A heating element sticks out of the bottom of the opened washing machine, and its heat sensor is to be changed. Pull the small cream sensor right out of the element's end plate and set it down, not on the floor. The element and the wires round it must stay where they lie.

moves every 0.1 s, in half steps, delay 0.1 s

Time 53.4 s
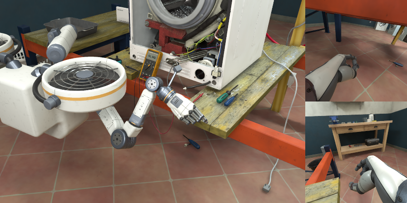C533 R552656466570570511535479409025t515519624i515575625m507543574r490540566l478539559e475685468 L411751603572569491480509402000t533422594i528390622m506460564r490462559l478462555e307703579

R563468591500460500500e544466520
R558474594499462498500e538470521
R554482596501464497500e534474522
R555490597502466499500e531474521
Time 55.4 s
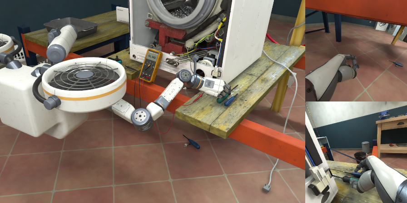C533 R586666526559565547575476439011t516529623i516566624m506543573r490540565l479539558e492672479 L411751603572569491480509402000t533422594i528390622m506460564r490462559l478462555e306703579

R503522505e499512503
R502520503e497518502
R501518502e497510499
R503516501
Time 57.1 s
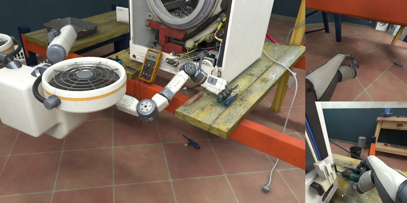C533 R587669527547581534577481438021t515522624i515572625m506543574r490540566l479539560e498664487 L411751603572569491480509402000t533422594i528390622m506460564r490462559l478462555e306703579

R501512502493502509500
R500516500
R500510500500500500500
hold
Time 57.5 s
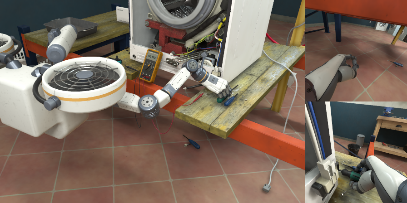C533 R587671527543586529577483438021t515522624i515572625m506543574r490540566l479539560e499662489 L411751603572569491480509402000t533422594i528390622m506460564r490462559l478462555e307703579

R500500500
hold
Rt500505500i500496500
R500502500
Ri500496500
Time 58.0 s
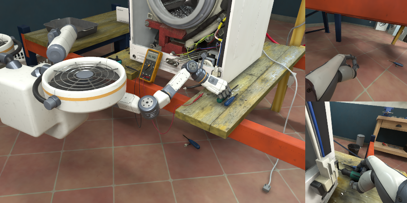C533 R587671527543585529577483438018t515524624i515570625m506543574r490540566l479539560e499662488 L411751603572569491480509402000t533422594i528390622m506460564r490462559l478462555e306703579

R500502500t500504500i500496500
Rt500504500i500501500
R500502500t500501500
Rt500502499i500495499m500500499r501500499
Rt501506498i501489498m500500497r501500497l500500498
Rt501510497i502487497l501500497
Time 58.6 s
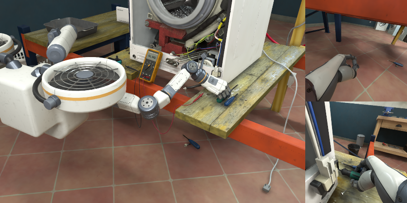C533 R587672527543585529577483438013t515528624i515568625m506543574r490540566l479539560e499663488 L411751603572569491480509402000t533422594i528390622m506460564r490462559l478462555e306703579

Ri501489497m500500497r500500497
R493498500m500500497r500500497l501501497
R485494498m500500497
R476492495m500500497r500500497l500500498
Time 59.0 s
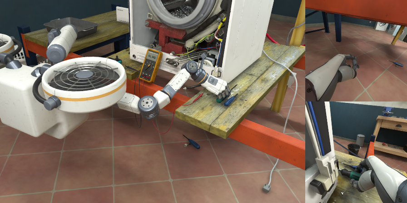C533 R586672527543585529577483438012t515528624i515566625m506543570r491540562l479539556e498663488 L411751603572569491480509402000t533422594i528390622m506460564r490462559l478462555e306703579

R473494493m500500497r500500497l500500498
R470498492
R472500491m500500497r499501497l500501498
R478502494
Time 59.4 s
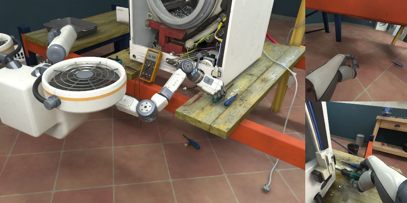C533 R579671526543585529577483438012t515528624i515566625m507543566r491540559l479540553e496667485 L411751603572569491480509402000t533422594i528390622m506460564r490462559l478462555e307703579

R486506496
R493504500t500510498m500501498r500501499l500501499
hold
hold
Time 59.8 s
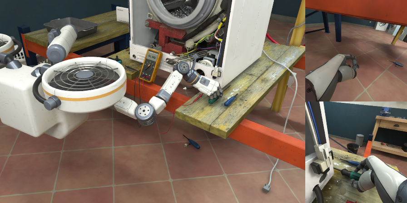C533 R577672525543585530577483438012t515528624i515566625m507544564r490541557l478541552e495668484 L411751603572569491480509402000t533422594i528390622m506460564r490462559l478462555e307703579

Ri502490498m500501499r500501499l500500499
Rt501508498i502493498
R500502500t500503499i500497499
Rt500499500i499501500m500499501r500499501l500500501
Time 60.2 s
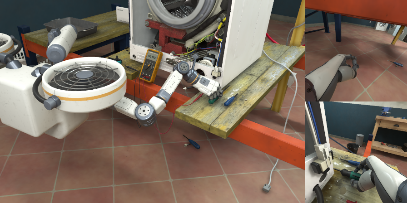C533 R577672525543585530577483438013t515528624i516566625m507545562r490542556l478542551e495668484 L411751603572569491480509402000t533422594i528390622m506460564r490462559l478462555e306703579

Rt500496500i499503500
Rt500495500i500505500
Rt500491500i500509500m500499505r500500503l501499503
Rt500493500i500505500m500500506r500499504l500499503
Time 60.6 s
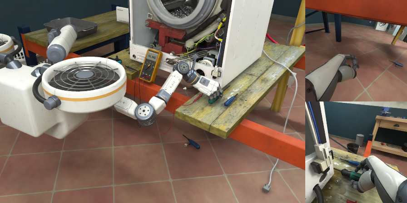C533 R577672525543585530577483438019t514523624i515571625m507544563r490541557l478542552e495668484 L411751603572569491480509402000t533422594i528390622m506460564r490462559l478462555e306703579

Rm500500506l501498505
Rm500500506r500499505l500500503
Rl500500502
R500498500m500500503r500501503l500500502
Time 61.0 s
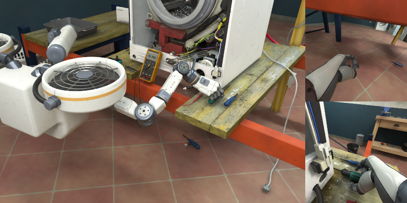C533 R577672525543585530577483438026t514518624i515575625m507544571r490540562l478540557e495668484 L411751603572569491480509402000t533422594i528390622m506460564r490462559l478462555e306703579

R500490500r500500502
R500480500
R500474500l501500501
R500470500m500500501
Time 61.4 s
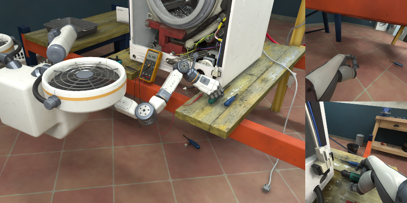C533 R577670525543585530577483438027t514518624i515575625m507543574r490540565l478540559e496668484 L411751603572569491480509402000t533422594i528390622m506460564r490462559l478462555e306703579

R497470495505500497500l500499501
R493478488510500494500
R491488485514498492500
R491494485515498491500
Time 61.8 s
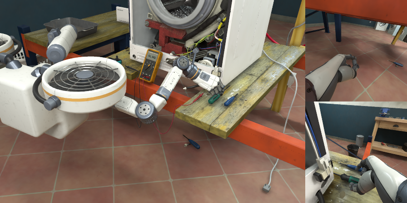C533 R576664524545583534576484437027t514518624i515575625m507543574r490540566l478539560e495669484 L411751603572569491480509402000t533422594i528390622m506460564r490462559l478462555e306703579

R490498483515498491500l501500500e480526477
R490498483515498491500
R490498483517498493500
R491498485517498493500
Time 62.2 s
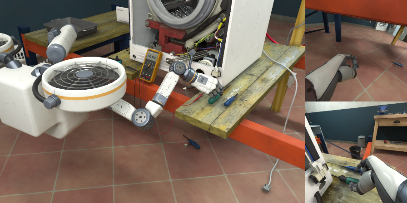C533 R574663521549576543576486437027t514518624i515575625m507543574r490540566l479539560e492673480 L411751603572569491480509402000t533422594i528390622m506460564r490462559l478462555e307703579

R491498485514498492500
R491498485514498492500
R491498489512498493500
R495500491508498498500
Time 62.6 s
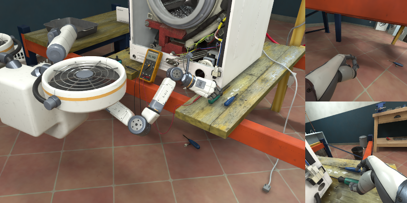C533 R572662518554566553576489437027t514518624i515575625m507543574r490540566l479539560e488681478 L411751603572569491480509402000t533422594i528390622m506460564r490462559l478462555e307703579

R498500497504498500500
R499500498502500499500
hold
hold
